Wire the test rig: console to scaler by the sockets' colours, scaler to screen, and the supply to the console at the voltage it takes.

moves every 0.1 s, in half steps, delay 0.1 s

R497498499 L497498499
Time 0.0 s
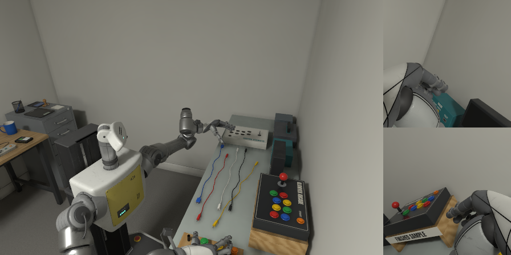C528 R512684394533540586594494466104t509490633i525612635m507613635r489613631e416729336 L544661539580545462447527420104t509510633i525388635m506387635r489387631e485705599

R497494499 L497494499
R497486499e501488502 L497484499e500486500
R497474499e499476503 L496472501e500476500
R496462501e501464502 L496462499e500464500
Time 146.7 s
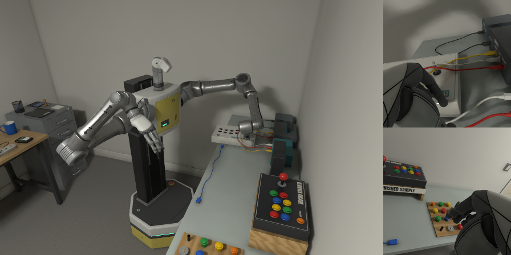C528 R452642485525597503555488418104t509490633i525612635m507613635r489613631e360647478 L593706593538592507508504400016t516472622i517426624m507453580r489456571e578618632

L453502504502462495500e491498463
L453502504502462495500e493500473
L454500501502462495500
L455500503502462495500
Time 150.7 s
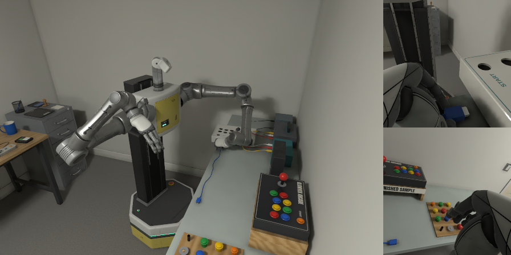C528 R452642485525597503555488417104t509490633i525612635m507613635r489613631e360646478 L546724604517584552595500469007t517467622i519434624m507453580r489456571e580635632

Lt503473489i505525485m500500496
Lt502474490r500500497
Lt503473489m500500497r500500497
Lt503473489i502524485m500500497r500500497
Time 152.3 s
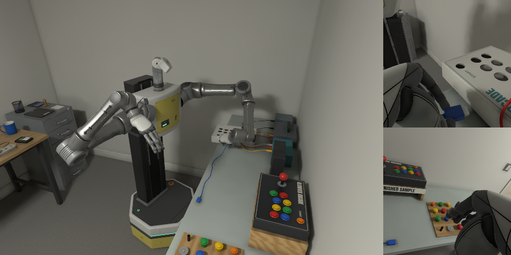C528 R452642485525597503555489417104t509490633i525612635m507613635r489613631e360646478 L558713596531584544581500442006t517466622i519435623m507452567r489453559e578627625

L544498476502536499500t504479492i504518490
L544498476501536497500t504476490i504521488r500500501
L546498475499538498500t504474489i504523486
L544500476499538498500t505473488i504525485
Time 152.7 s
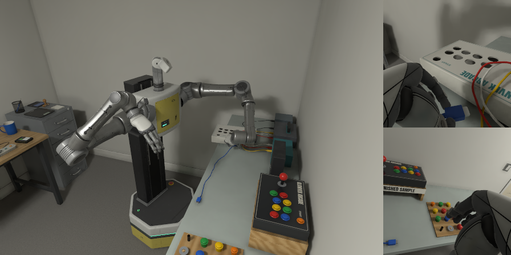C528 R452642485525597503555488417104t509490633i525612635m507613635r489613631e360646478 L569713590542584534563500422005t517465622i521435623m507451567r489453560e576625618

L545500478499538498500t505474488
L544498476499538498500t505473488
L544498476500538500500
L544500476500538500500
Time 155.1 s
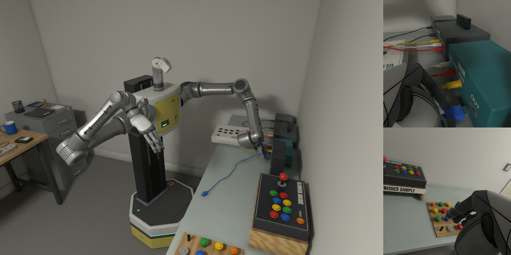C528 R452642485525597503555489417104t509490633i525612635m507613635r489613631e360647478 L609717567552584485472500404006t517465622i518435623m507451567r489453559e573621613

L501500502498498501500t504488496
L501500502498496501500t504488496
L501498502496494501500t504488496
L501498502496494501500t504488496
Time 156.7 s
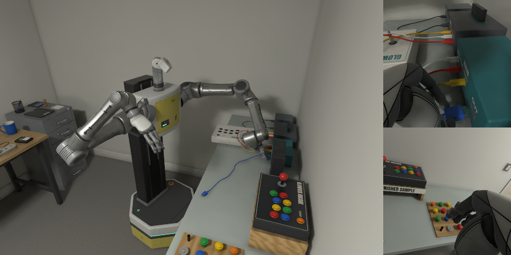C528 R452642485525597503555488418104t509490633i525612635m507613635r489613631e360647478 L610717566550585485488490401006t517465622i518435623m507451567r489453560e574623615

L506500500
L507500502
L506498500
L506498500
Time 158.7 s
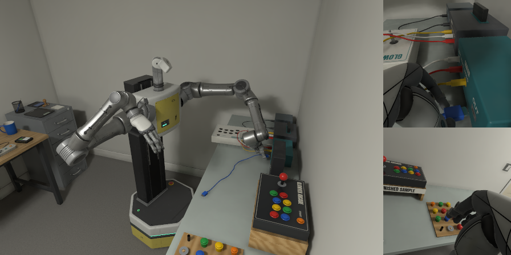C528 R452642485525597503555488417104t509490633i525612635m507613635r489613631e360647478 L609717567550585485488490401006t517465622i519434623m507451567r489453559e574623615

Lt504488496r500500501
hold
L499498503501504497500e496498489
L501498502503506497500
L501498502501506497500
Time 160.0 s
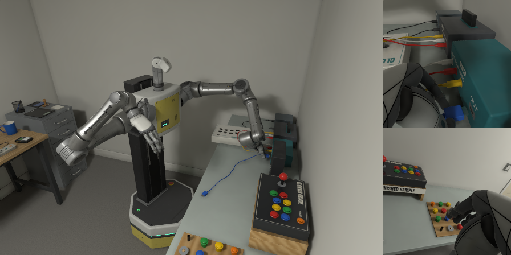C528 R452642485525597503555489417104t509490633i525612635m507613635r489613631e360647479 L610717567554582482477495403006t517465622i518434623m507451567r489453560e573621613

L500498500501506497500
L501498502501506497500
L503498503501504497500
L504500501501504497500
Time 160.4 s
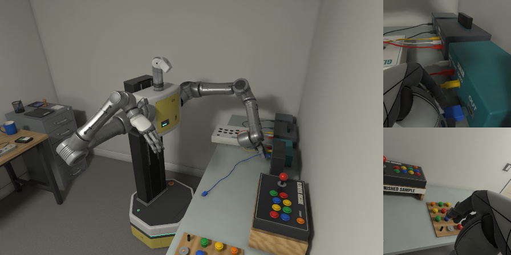C528 R452642485525597503555489417104t509490633i525612635m507613635r489613631e360646478 L610717566555581482473496404006t517465622i518434623m507451567r489453560e573620613

L506500500
L506498500
L506498500
L506498500
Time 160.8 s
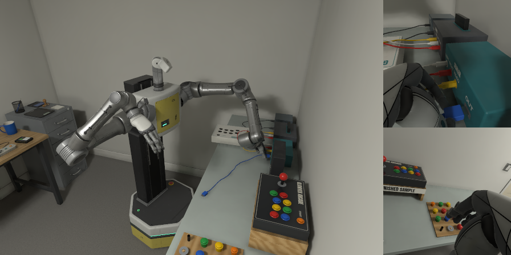C528 R452642485525597503555488418104t509490633i525612635m507613635r489613631e360646478 L612717566556581481472497404006t517465622i518434623m507451567r489453560e573620612

Lt503488496i502512495
Lt504485494i503515493
L503500503t504482493i504517491
Lt504479492i504520490
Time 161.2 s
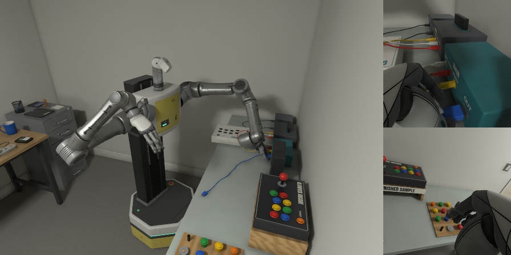C528 R452642485525597503555488418104t509490633i525612635m507613635r489613631e360646478 L612717566556581481472497404006t517465621i519434623m507451567r489453560e573621612

Lt504476490i503523486
Lt505475489i503525485
Lt505474488
L503498501i505525485
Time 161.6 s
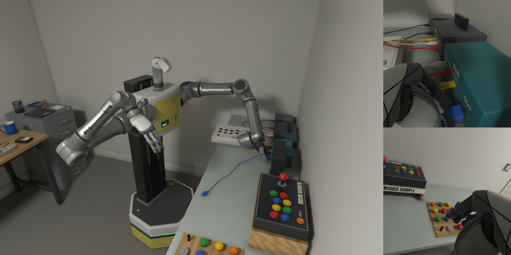C528 R452642485525597503555488417104t509490633i525612635m507613635r489613631e360646478 L612717566556581481472497404006t517465621i519435623m507451567r489453560e573621612

L506498500
L510498499
L514498497
L516500497
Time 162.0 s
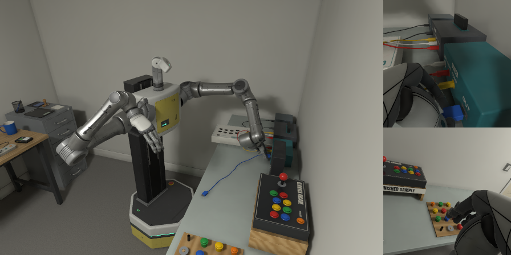C528 R452642485525597503555488418104t509490633i525612635m507613635r489613631e360646478 L613717565556581481472497404006t517465621i518435623m507451567r489453560e573621612

L518500496
L518500496
hold
Lt503474489i506526484
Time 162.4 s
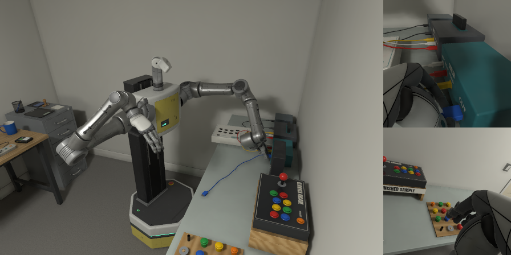C528 R452642485525597503555488418104t509490633i525612635m507613635r489613631e360646478 L614717565556581481472497404006t517465621i518434623m507451567r489453560e573622612

L514500497t503474489
Lt503474489
Lt503474489
L508498499t503474489
L504498501t502480493i504520489
L502498499t500493498i501507497
L500498500t500501500i500500501
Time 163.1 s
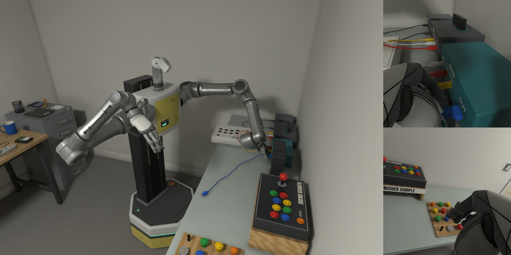C528 R452642485525597503555488418104t509490633i525612635m507613635r489613631e360646478 L614717565556581481472497404006t517465621i519435623m507451567r489453560e573621612

L498498501i500499500
Lt500501500
L497498503t500501500i500500499
L495496504t499503500i499498500
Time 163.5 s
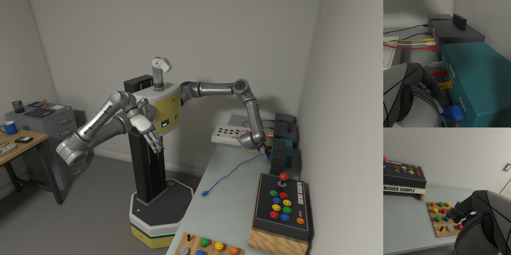C528 R452642485525597503555489417104t509490633i525612635m507613635r489613631e360646478 L614717565556581481472497404008t517466621i519432623m507451568r489453560e573621612

L495486504t499506500i499494500m500501504r500502503
L495474504i499493500m500502507r500503507
L491460505t499503501i499496500m500502508r500503507
L485450505500502500500i500499500m500501508r500502507
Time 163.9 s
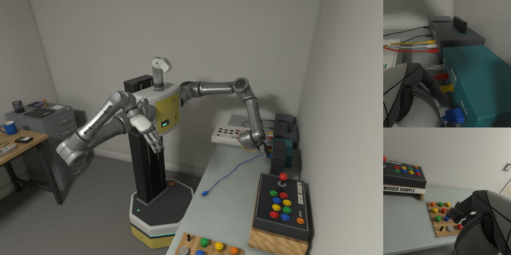C528 R452642485525597503555489417104t509490633i525612635m507613635r489613631e360647478 L613713565556581481471497404016t516472621i517426623m507453573r489456565e573619613

L471460495500512500500
L459478481500524500500m500499504r500500503
L451492471500532500500
L447498466502536499500r500500501
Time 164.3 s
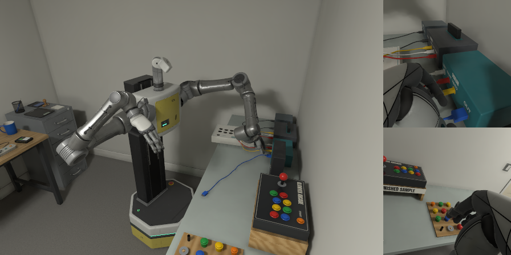C528 R452642485525597503555489418104t509490633i525612635m507613635r489613631e360647479 L605706562553581474460497409016t516472622i518426623m507453580r489457570e571611615

L444502462502538499500r500500501
L442500461500538500500e483484476
L439500460500536500500
L439498460502536499500
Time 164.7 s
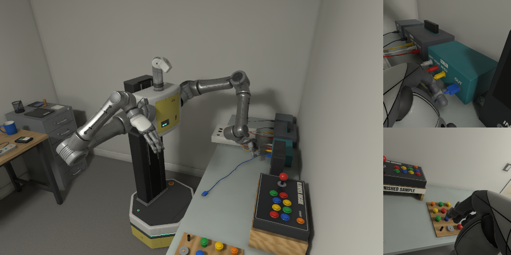C528 R452642485525597503555489418104t509490633i525612635m507613635r489613631e360646478 L593706553544581461436498423017t516472622i518426623m507453580r489457571e569608611

L438500458503538501500
L441500459501538502500
L441498459500536500500
L443498459500536500500
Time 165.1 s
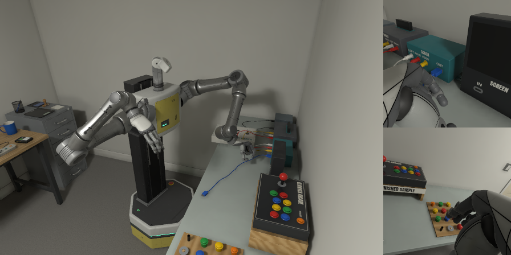C528 R452642485525597503555489417104t509490633i525612635m507613635r489613631e360646478 L579707543532581451417499444017t516472622i518426623m507453580r489457571e565605606

L443498459500538500500
L443498459500538500500e481490477
L443498459500536500500
L441498459502536499500
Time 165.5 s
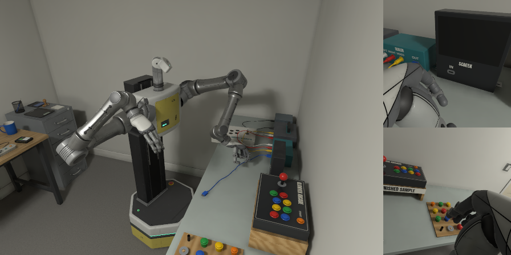C528 R452642485525597503555488417104t509490633i525612635m507613635r489613631e360646478 L566706533517582445405500470017t516472622i518426623m507453580r489457571e561603601

L443498459502538499500
L443498459500538500500
L443498459500538500500
L443498459500538500500
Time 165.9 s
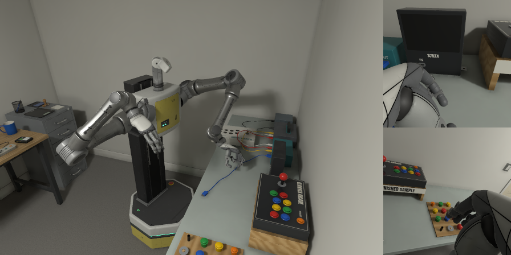C528 R452642485525597503555489417104t509490633i525612635m507613635r489613631e360646478 L553707523502582443400501497017t516472622i518426623m507453580r489457571e558602597

L440498457501538502500e482496479
L442498455501536502500
L442500457500536500500
L445502458500536500500
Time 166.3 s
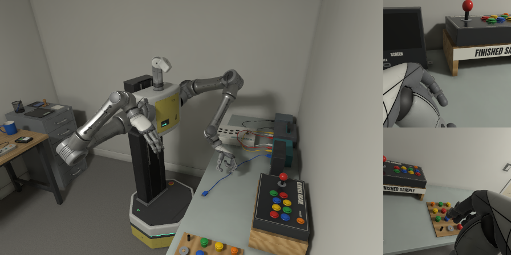C528 R452642485525597503555488418104t509490633i525612635m507613635r489613631e360646478 L539707513486583446403500525017t516472622i518426623m507453580r489457571e554601592

L448506461500534500500
L453508464500532500500
L456510467500530500500e484510478
L460512470500528500500e484512478
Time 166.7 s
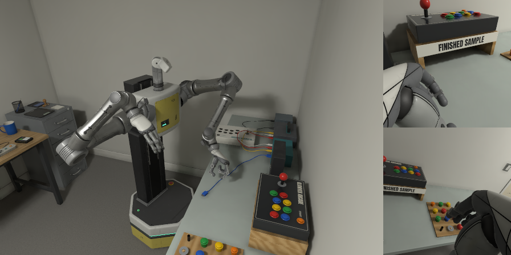C528 R452642485525597503555488417104t509490633i525612635m507613635r489613631e360646478 L527709504474584452413501549017t516472622i518426623m507453580r489457571e551603588

L465514474500526500500e487514481
L469514477501524502500
L477512483501518502500
L483508489500512500500
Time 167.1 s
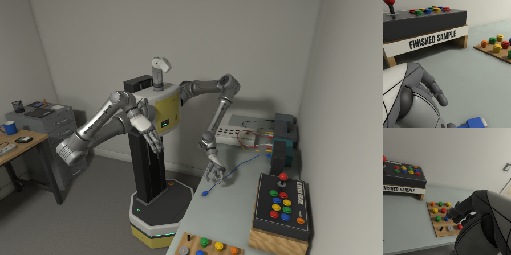C528 R452642485525597503555488417104t509490633i525612635m507613635r489613631e360646478 L519712498465584459424500565017t516472622i518426623m507453580r489457571e548605584

L492502496
L498498501498502501500
hold
hold
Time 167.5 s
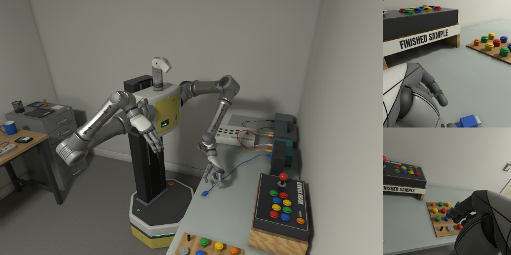C528 R452642485525597503555488418104t509490633i525612635m507613635r489613631e360646478 L517713497463584460426500568017t516472622i518426623m507453580r489457571e547607583

L492508494
L485518486
L480526480
L480530480e489542476
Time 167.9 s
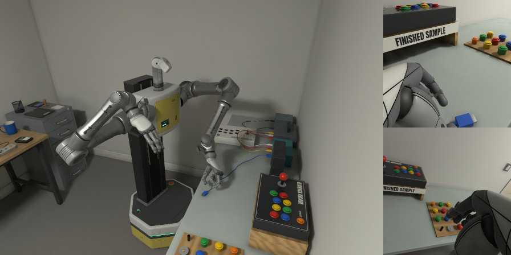C528 R452642485525597503555488417104t509490633i525612635m507613635r489613631e360646478 L515716495463584460426500568017t516472622i518426623m507453580r489457571e546609581

L482532485e504552488
L488528491e514554497
L492522496e516546503
L497516499e511536502
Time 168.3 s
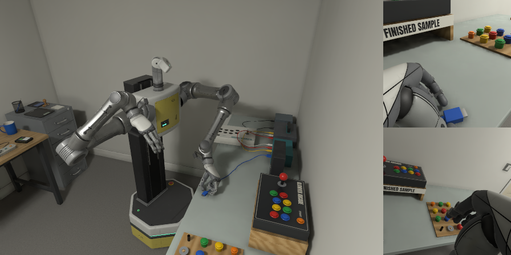C528 R452642485525597503555489417104t509490633i525612635m507613635r489613631e360646478 L512722491463584460426500568017t516472622i518426623m507453580r489457571e547619578

L499508503e507522502
Lt500499500i500501500
L501504502t500496501i500504501
hold
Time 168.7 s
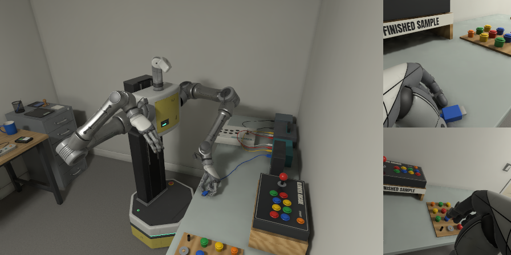C528 R452642485525597503555488418104t509490633i525612635m507613635r489613631e360646478 L512724491463584460426500568016t516472621i518426623m507453580r489457571e549623579

Li500504501
Lt500496500i500505500
Lt501496500i501505500
Lt501496500i501505500
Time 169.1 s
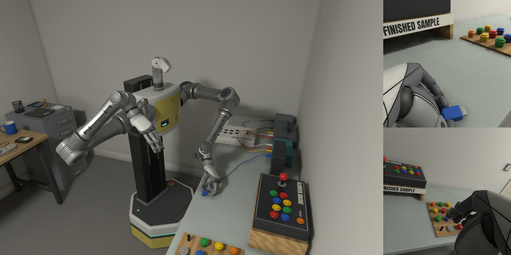C528 R452642485525597503555488418104t509490633i525612635m507613635r489613631e360646478 L512724491463584460426500568009t517467622i518432623m507453580r489457571e549623579

Lt500497499i500504498
L499504503t501486495i502513493m500500497r500500497
Lt502476490i504522487
Lt503473489i505524486m500500496r500500497
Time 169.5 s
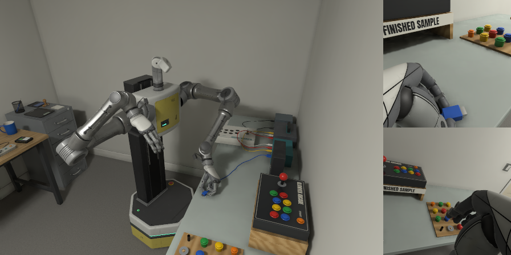C528 R452642485525597503555488418104t509490633i525612635m507613635r489613631e360646478 L512724491463584460426500568006t517466621i519435622m507453579r489457570e549623579

Lt503474490m500500497r500500497
Lt503474490m500500497r500500497
Lt502474489m500500497r500500497
Lt503474489m500500497r500499497
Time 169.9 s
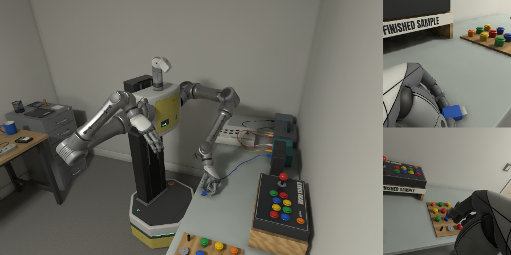C528 R452642485525597503555488418104t509490633i525612635m507613635r489613631e360646478 L512724491463584460426500568005t517465621i519435622m507452575r489457566e549623579

L501500502t503474489m500500497r500499497
L503492503t503474489m500500497r500499497
L506482506t503474489m500500497r500499497
L511468513500496500500t502476490i504522487m500500497
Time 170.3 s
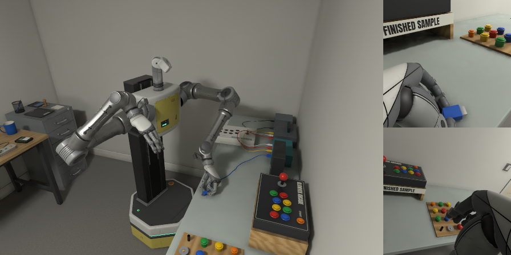C528 R452642484525597503555489417104t509490633i525612635m507613635r489613631e360646478 L512723491463584460426500568005t517465621i519434622m507452571r489455562e549623579

L516460520500492500500t502482493i503518491m500500497r500499498
L523462522499482498500t501487496i502512495m500499497r500499498
L530472523500472500500t501489497i501510496r500499499
L535480528500466500500t501486495i502513494m500499500r500499500e503484508
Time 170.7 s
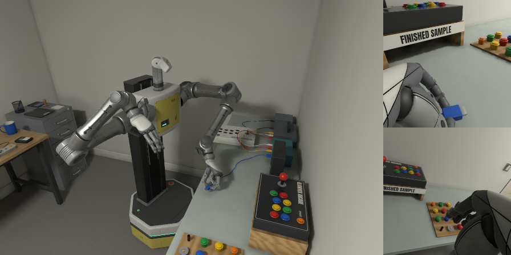C528 R452642485525597503555488418104t509490633i525612635m507613635r489613631e360646478 L517716495468584456420500560005t517465621i519434623m507452567r489454559e551617583

L543482531500464500500t502483494i503516492
L549486536500462500500t502480492i504519490
L551490537500462500500t502478491i504521489
L554494538500462500500t503476489i504523486
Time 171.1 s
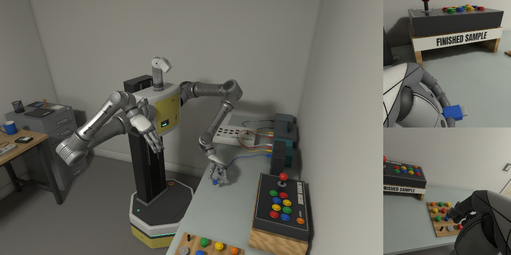C528 R452642485525597503555489417104t509490633i525612635m507613635r489613631e360646478 L527713501480584449407500536005t517464622i520434623m507451567r489453560e553614585

L556498539502462499500t503474488i504524485
L556500539502462499500t503474488i505524486
L556500538500460500500t503474488
L554498538500460500500t503474488e503504503
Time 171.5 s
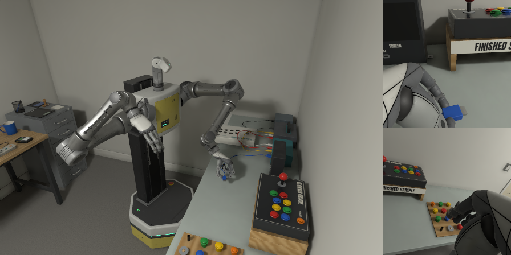C528 R452642485525597503555488418104t509490633i525612635m507613635r489613631e360646478 L540712509495584446400499508006t517465622i519434623m507451567r489453560e556614589

L554500538501462497500t503474488
L553498536501462497500t503474488
L553500536500460500500t503474488
L555500536500460500500t503474488
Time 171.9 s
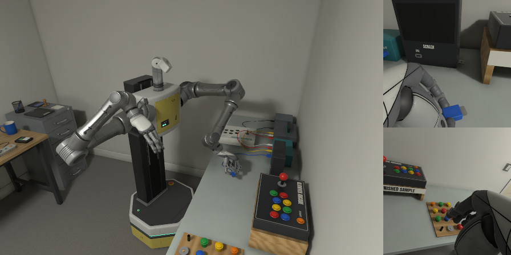C528 R452642485525597503555488417104t509490633i525612635m507613635r489613631e360646478 L552712517511584447402500479006t517465622i519434623m507451567r489453560e558615590

L555498536500462500500t503476489i505522487
L555498536502462499500t502479491i504520489
L553498536502462499500t502484494i503515493m500500499r500499499
L555498536500462500500t501489496i502510496
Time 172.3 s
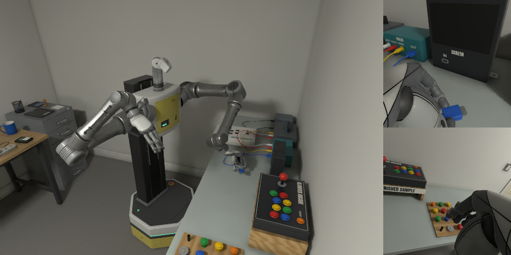C528 R452642485525597503555488418104t509490633i525612635m507613635r489613631e360646478 L565712524526584453413500452006t517465622i519434623m507451567r489453560e560618593

L557498535500462500500t501489496
L554500534500464500500t501489496m500500501r500501501
L549500531499464498500
L544498529499464498500
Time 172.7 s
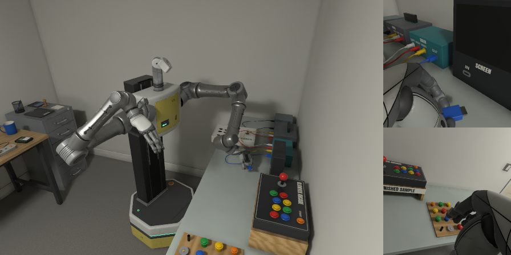C528 R452642485525597503555488418104t509490633i525612635m507613635r489613631e360646478 L578713532538584462429499429006t517465622i519434623m507451567r489453559e563620596

L541498526500466500500
L536500523500468500500
L530500519502470499500
L531502515502472499500
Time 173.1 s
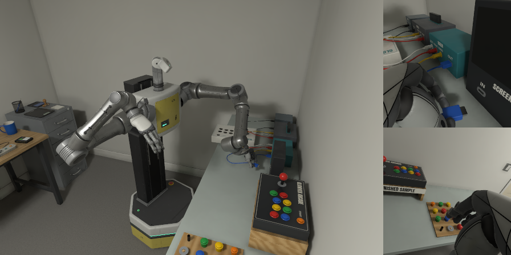C528 R452642485525597503555488417104t509490633i525612635m507613635r489613631e360646478 L587713537546584473450500414006t517465622i519434623m507451568r489453560e564624597

L533506510500472500500
L537510502499476498500t502487496i502512495
L538514495499482498500t502484494i502515493
L531514493500488500500t502482493i503517491
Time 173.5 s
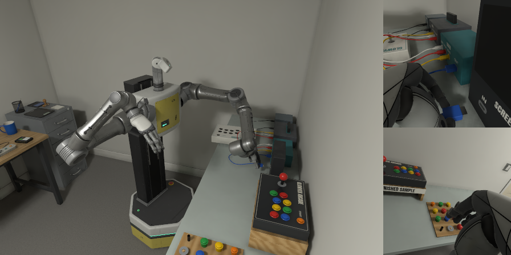C528 R452642485525597503555488417104t509490633i525612635m507613635r489613631e360646478 L595715538551584483467500405006t517465622i519434623m507451568r489453560e564629594

L523510494498492501500t503479491i504520489
L515504499t503476490i504522488
L505500502499500498500t503477490i504521488
Lt502483493i503516492m500500499r500499499
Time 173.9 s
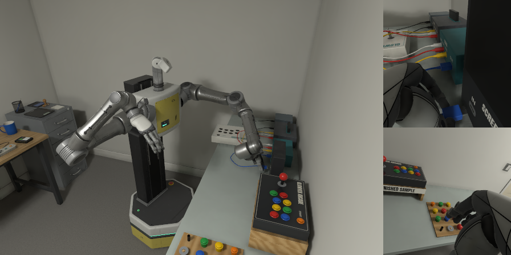C528 R452642485525597503555488417104t509490633i525612635m507613635r489613631e360646478 L599717537551584485472500404005t517464622i519434623m507451568r489453560e562634592

Lt502489496i501511495
hold
Lt502489496
L501496502i501510495m500500501r500501501
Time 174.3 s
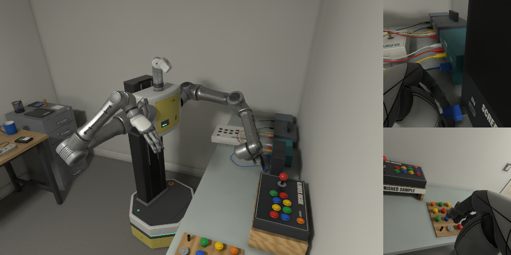C528 R452642485525597503555488418104t509490633i525612635m507613635r489613631e360646478 L599717537552584485472500404006t517465621i519434623m507451567r489453559e562634592

L502496499499500503500
L504496499497500503500
L504496501497498503500
L506496500497498503500
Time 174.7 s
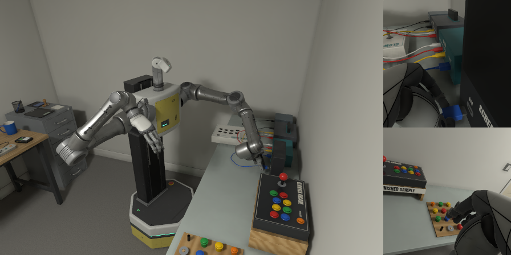C528 R452642485525597503555488417104t509490633i525612635m507613635r489613631e360646478 L600717536551585484473499404006t517465621i518434623m507451568r489453560e562634592

L506498500
L506498500
L504498501
L504498501
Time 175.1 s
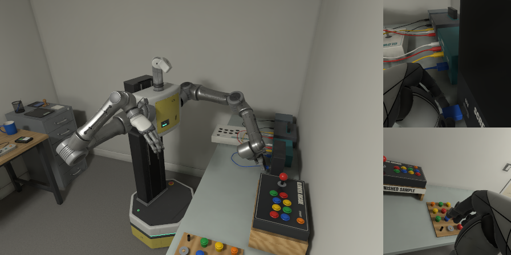C528 R452642485525597503555488418104t509490633i525612635m507613635r489613631e360646478 L601716536550585484473497404006t517465621i518434623m507451568r489454560e562634593

L506498500
L506498500t502487496i502512495
Lt502485495i503515494
Lt502482493i503517492
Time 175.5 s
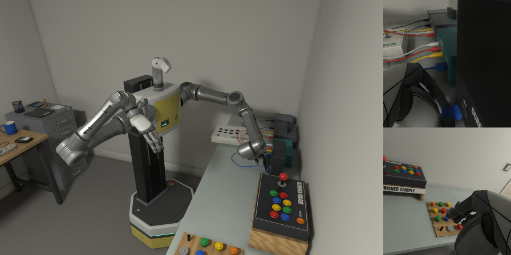C528 R452642485525597503555488418104t509490633i525612635m507613635r489613631e360646478 L602716535550585484473497404006t517465621i518434623m507451568r489454560e562634592

Lt503479491i504520490
Lt503477490i504522488
Lt503474488i505524486
Lt503474488
